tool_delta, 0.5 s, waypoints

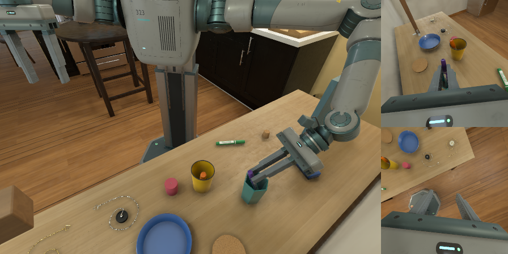R -385 239 461, -1 99 -14, -100 -1 0, 75. L 191 485 314, -74 66 -14, -20 -1 98, 14. Camera 622, 0 67 74, 100 0 0

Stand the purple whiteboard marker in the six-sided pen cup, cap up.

R500500500500500500500 L483500514501500500486
